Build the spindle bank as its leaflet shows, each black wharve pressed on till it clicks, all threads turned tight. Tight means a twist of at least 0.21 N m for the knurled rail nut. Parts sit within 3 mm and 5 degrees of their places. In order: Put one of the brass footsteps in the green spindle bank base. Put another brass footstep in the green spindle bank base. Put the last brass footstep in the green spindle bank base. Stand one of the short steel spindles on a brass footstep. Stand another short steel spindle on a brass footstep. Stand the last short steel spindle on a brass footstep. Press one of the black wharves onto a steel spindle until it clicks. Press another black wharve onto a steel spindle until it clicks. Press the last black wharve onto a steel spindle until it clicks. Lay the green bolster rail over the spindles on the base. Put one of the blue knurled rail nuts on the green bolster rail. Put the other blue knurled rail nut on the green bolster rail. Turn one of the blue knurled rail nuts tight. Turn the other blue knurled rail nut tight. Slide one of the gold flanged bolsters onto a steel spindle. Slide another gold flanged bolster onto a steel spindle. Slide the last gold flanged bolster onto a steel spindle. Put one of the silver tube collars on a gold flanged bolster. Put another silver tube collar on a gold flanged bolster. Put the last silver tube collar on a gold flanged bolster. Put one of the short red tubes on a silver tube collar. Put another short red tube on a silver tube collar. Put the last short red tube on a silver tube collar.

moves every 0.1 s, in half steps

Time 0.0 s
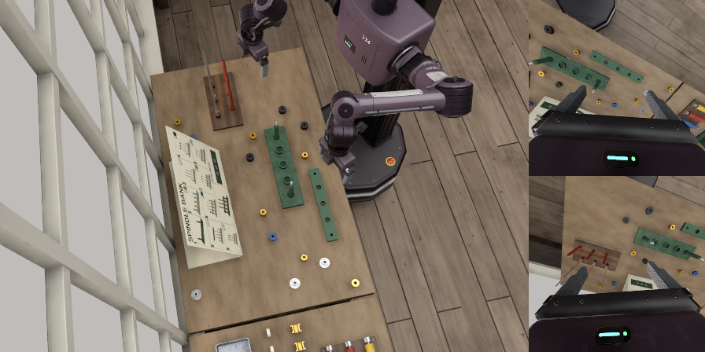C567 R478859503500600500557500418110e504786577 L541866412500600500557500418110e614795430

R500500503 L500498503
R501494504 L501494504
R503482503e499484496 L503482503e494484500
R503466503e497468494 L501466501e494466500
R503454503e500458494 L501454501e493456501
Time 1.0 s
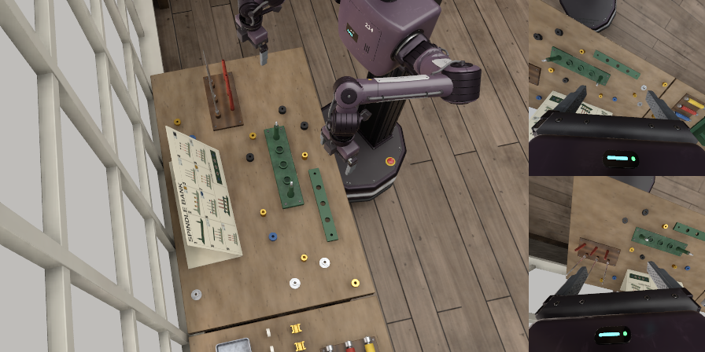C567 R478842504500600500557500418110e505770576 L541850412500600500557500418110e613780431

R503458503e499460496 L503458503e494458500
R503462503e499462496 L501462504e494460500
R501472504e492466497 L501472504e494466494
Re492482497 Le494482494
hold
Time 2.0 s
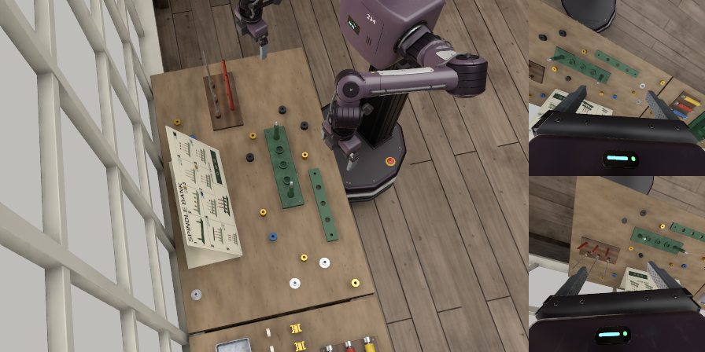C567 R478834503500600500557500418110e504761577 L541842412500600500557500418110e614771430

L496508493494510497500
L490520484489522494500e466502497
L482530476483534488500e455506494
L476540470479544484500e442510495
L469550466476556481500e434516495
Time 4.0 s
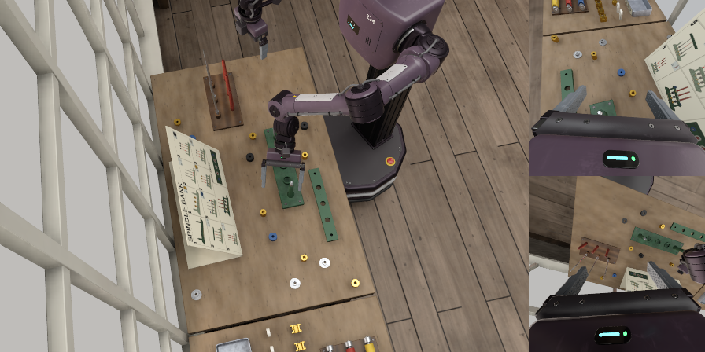C567 R478835504500600500557500418110e504761577 L501902408493571429401500510110e558807433

hold
L503498500
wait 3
L504498501
hold
hold
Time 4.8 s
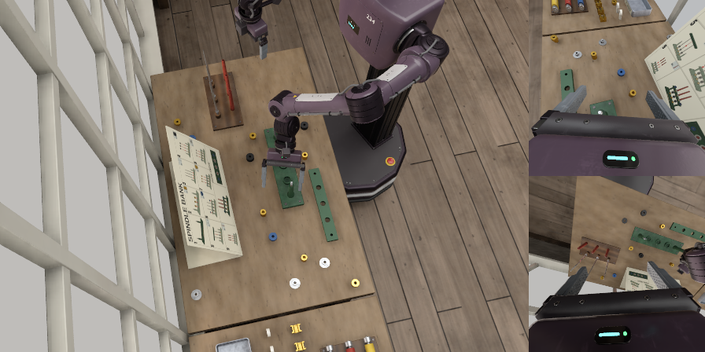C567 R478835504500600500557500418110e504761577 L501901408493571430401500510110e558807433

hold
L489512491500500500460
L473528481500500500460
L459544470500500500460
L450552465
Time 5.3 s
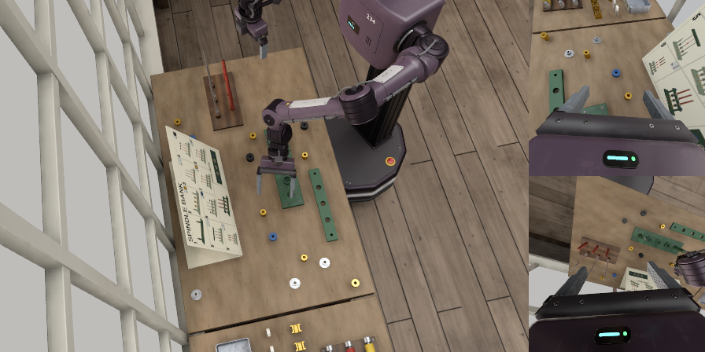C567 R478835504500600500557500418110e504761577 L494909403494571430400501509092e555812435

L452562468500500500460e474578522
L461568477500500503460e486594517
L476566481e493588515
L486556489e493568518
L493536493500502500500e491544520
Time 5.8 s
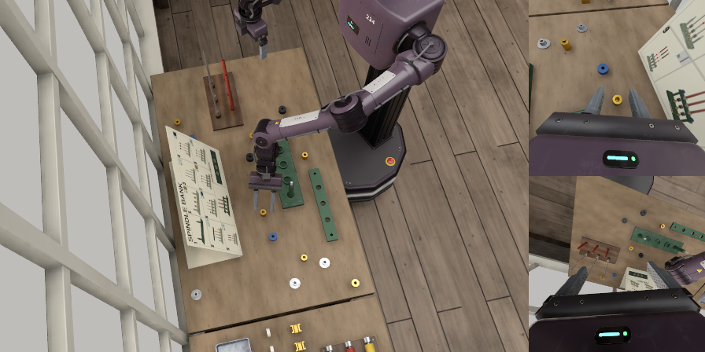C567 R478835504500600500557500418110e504761577 L485926397494571430400500509045e551832440

L497524497
L499510499
L501508501
hold
hold
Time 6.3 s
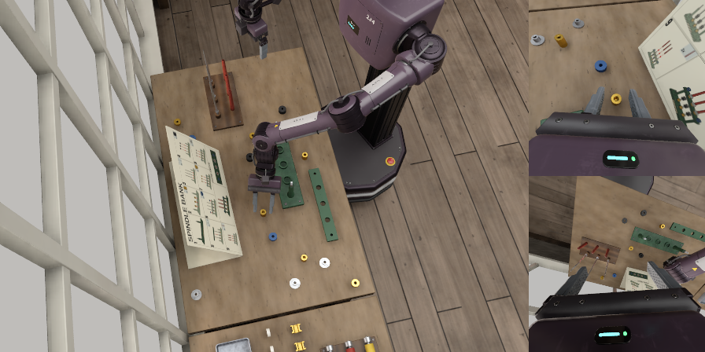C567 R478835504500600500557500418110e504761577 L485929397493571430400500510045e550836442

hold
L501512501
L500528503499500501460e498536518
L501528504499500501460e501536516
L504516501500500500460
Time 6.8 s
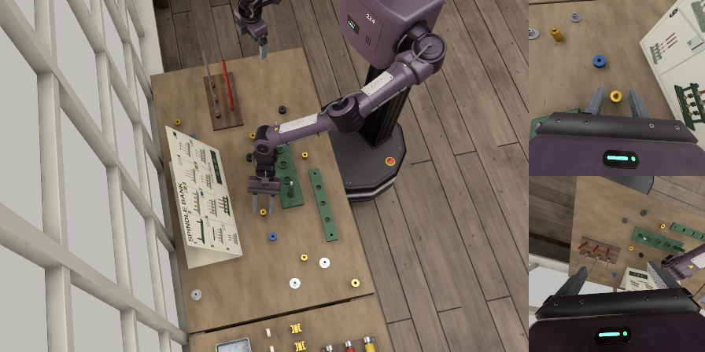C567 R478835504500600500557500418110e504761577 L484934397493571429400500510045e550841444

L504506501
hold
L503498500499500501468
hold
hold
hold
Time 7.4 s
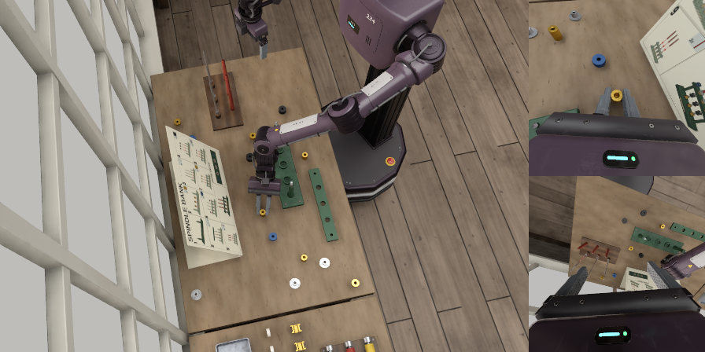C567 R478834504500600500557500418110e504761577 L484935397493570429400500510021e550841444

L504484501
L504472501
L503462500
L504460501
L504466501
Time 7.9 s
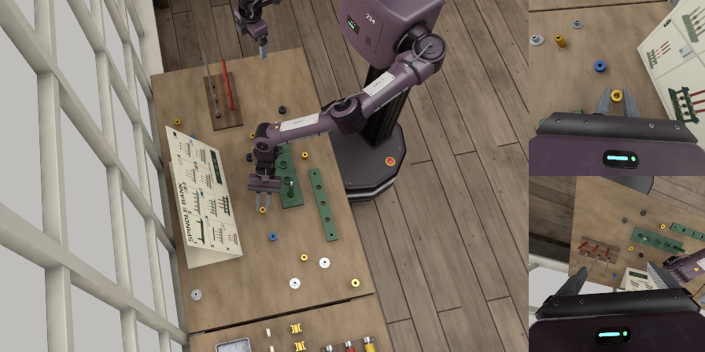C567 R478835504500600500557500418110e504761577 L484928397492570429401500510021e551836441

L503480500
L501492501
hold
hold
hold
L504496501
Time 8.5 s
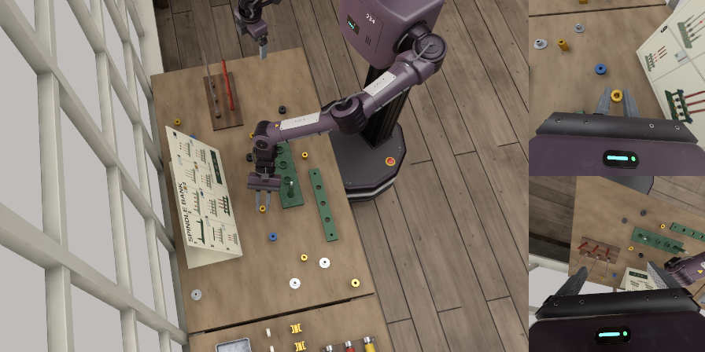C567 R478835504500600500557500418110e504761577 L484925397493570429400500510021e552835440

B500505496
B500515489
B501526480
B501536473
B502545468
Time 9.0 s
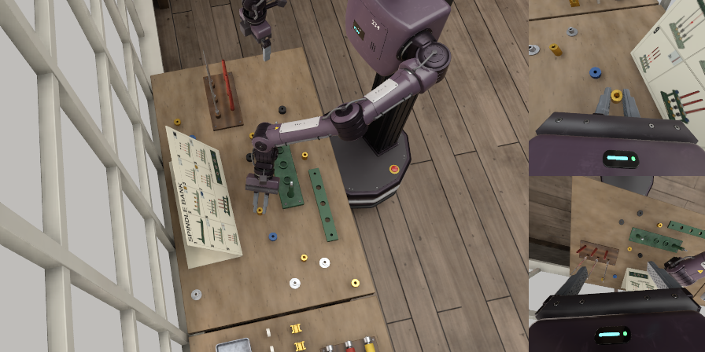C567 R482835501500600500551500414110e511761573 L482925394488570430401500517021e552835433

B502552463
B503556458
B503559455
B503561454
B503561454
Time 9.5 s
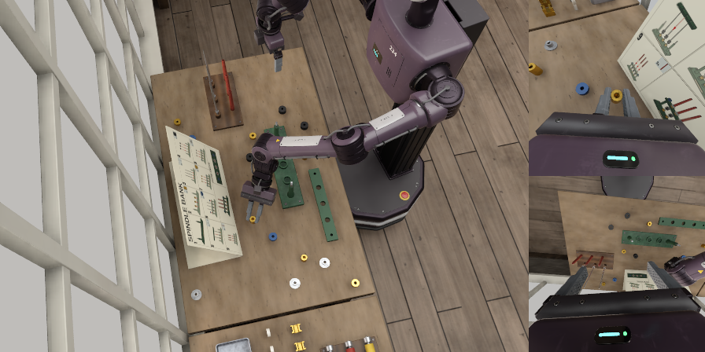C567 R493835492500600500536500407110e533761559 L475925387477570433405500533021e551835415

B503558457
B502554460
L501498501 B502547465
B502540470
B501531476
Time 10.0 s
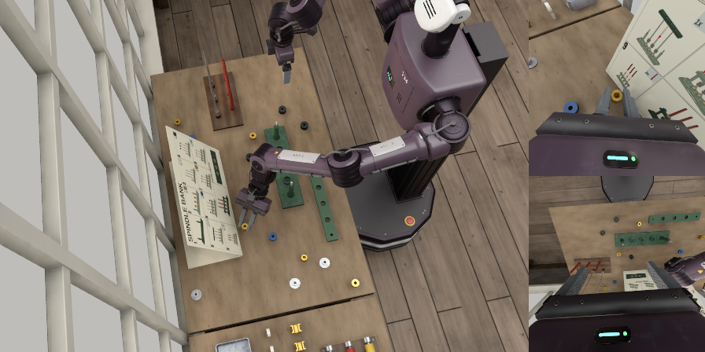C567 R501834482500600500523500403110e550761543 L468925381468570437411500545021e547835398

B500521484
B500510492
hold
hold
hold
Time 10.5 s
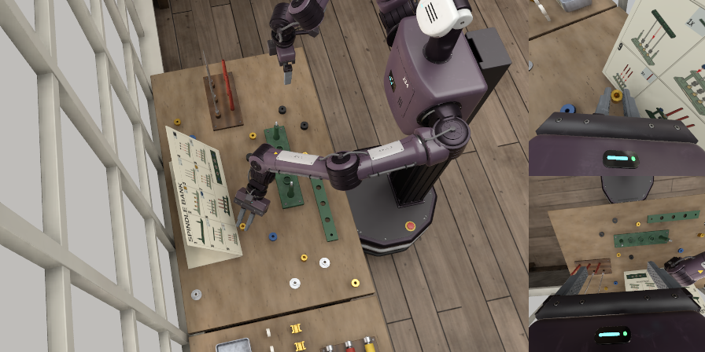C567 R502835482500600500521500402110e553761540 L467925381466570437412500547021e545835395

hold
hold
hold
hold
hold
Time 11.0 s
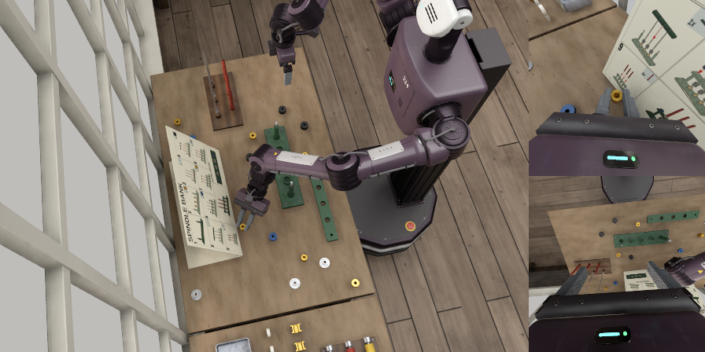C567 R502834482500600500521500402110e553761540 L467925381466570437412500547021e546835395

L504496504500502500500
L515490521500508500500
L529480541500516500500
L540470561500526500500
L546462576500532500500
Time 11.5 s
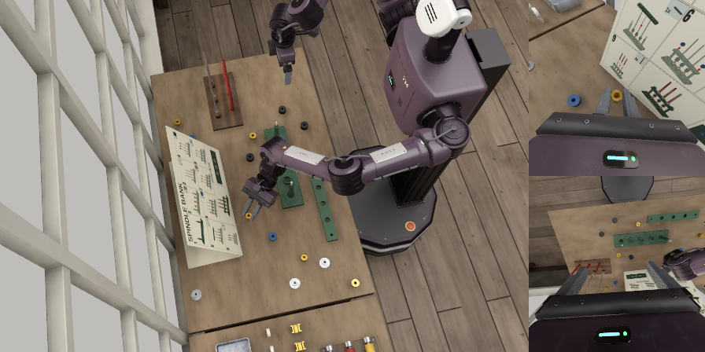C567 R502835482500600500521500402110e553761540 L473921392457570444420499560021e547829389

L546460581499534501500
L544462580499534501500
L547470580499534499500
L553478580499536499500e500474497
L558494574501536499500
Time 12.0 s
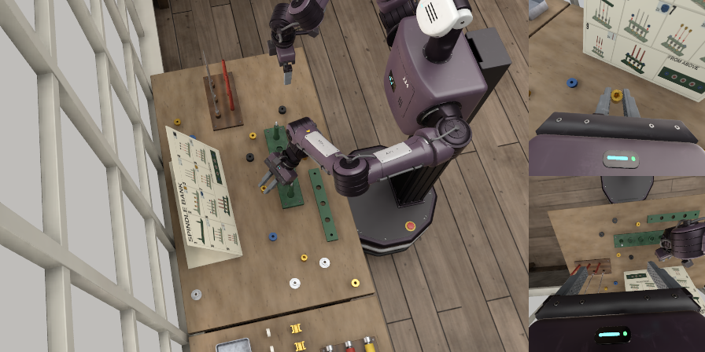C567 R502835482500600500521500402110e553761540 L486913414440570461445500583021e548820384

L564512569501534499500
L566530562501534499500
L564542555500534500500
L552542539500528500500
L539538526500522500500
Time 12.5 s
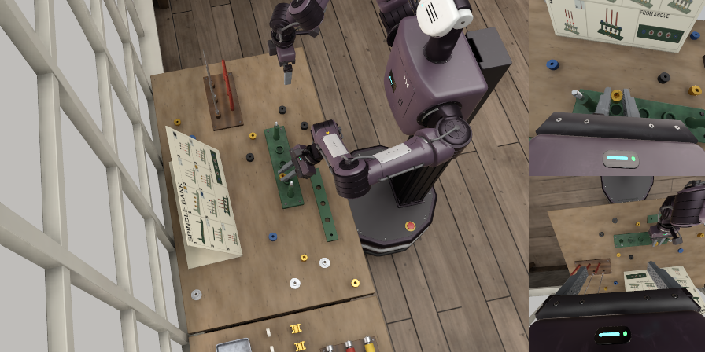C567 R502834482500600500521500402110e553761539 L501922428432570480471500596021e548822383

L525528514500516500500
L517518509500510500500e501504496
L510508504500506500500e506508489
L507504502e506510489
L504500501
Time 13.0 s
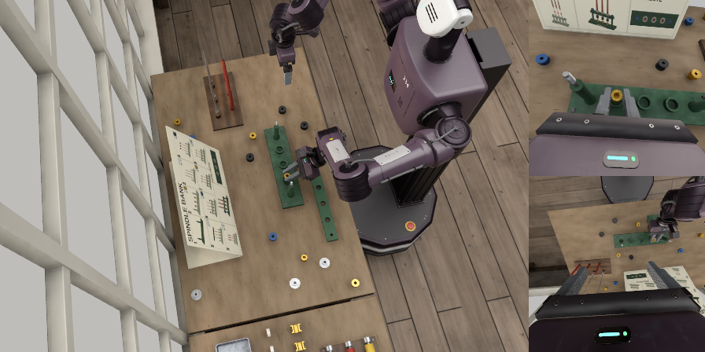C567 R502835482500600500521500402110e553761540 L504926430431570485478500598021e549824382

hold
hold
L504506501
L506512503501502501500
L504512501e501506496
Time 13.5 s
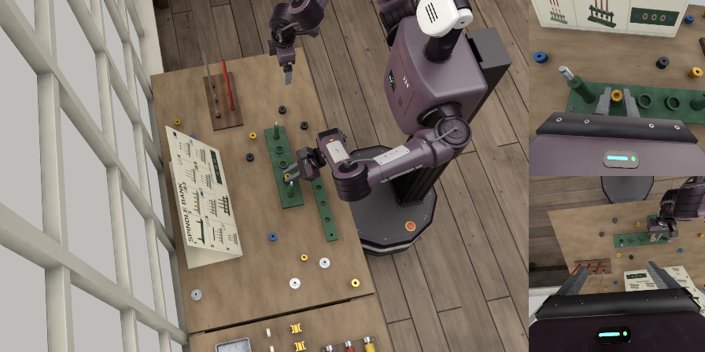C567 R502835482500600500521500402110e553761539 L505928430430570486479499598021e549825382

L503510500e504512490
L503512500e503516492
L503512503e501514496
L503510503
L503506503
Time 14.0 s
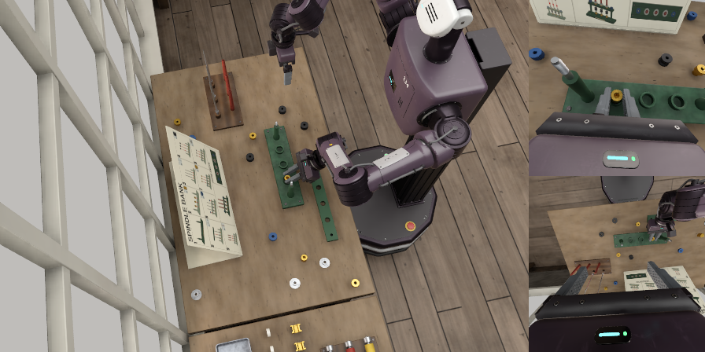C567 R502834482500600500521500402110e553761539 L505931430430570485479499598021e550829380

hold
hold
hold
R507526496501476496460 L504504501501500499519
R516552490503452492460
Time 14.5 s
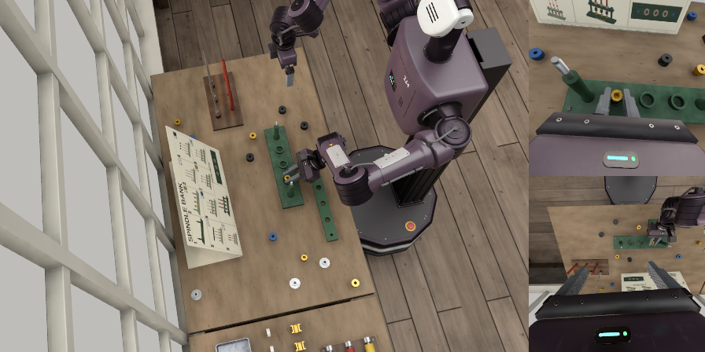C567 R503838481502600501533500406110e552761539 L505931430430570485479499598021e550829381

R520574486504432490460
R521586485507418490500 L501500501
R523590483510412490460e464520454
R523584480511414492461e464522446
R519578479513416493500e465526442
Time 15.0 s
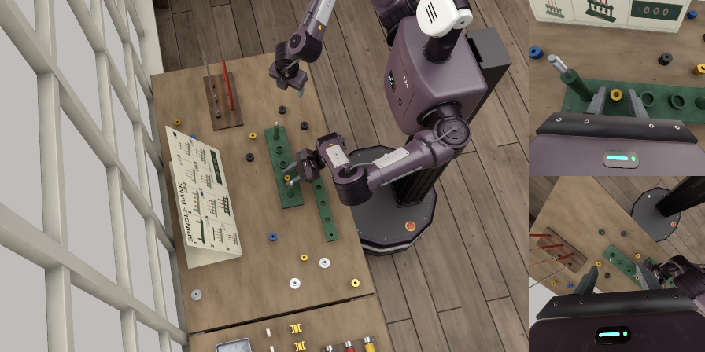C567 R507860477507599512586500449070e544766530 L505931430430570486479499598040e550829381

R514574480514418495500 L506494500
R513572482514420497500 L518476504
R512566480514422500500 L534456500500498500500
R513562482516426502500 L550442477500494497500
R512562480516428504500e505512425 L556440448500488494504e535490444
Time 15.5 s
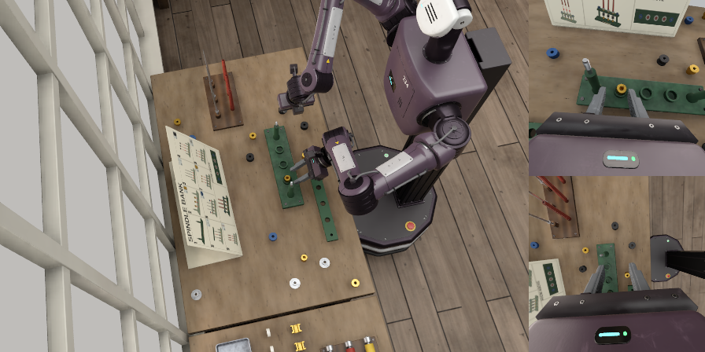C567 R510881471492595529596500528044e541770511 L513922427432571484476499597040e553829374

R512560478514430506500e507514429 L548450420502488493500
R512558478513434507500e491530448 L535466401502490493500
R512558480513438510500e472548463 L521486396502496493500
R512558480513440513500e466556468 L507498395500502494500e619458404
R512558480510442513500e472558469 L497506397499502501500e638494410
